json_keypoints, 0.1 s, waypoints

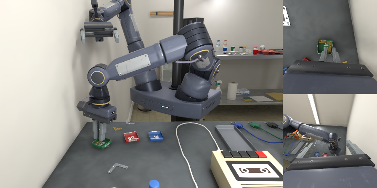R 470 -35 355, 53 75 -39, 82 -57 1, 110. L 577 46 27, 7 -7 -99, 20 -98 9, 16. Camera 928 558 379, -72 -62 -31, -65 76 -3
{"right": {"points": [406.7, -125.1, 401.5, 417.3, 2.4, 353.9, 523.7, -72.2, 355.2]}, "left": {"points": [567.8, 54.9, 146.1, 580.2, 28.8, 28.2, 573.0, 63.8, 25.2]}}

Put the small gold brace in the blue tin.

{"right": {"points": [406.3, -124.4, 401.5, 416.9, 3.1, 353.9, 523.3, -71.6, 355.3]}, "left": {"points": [568.5, 56.7, 146.5, 580.1, 29.3, 28.9, 573.1, 64.3, 25.5]}}
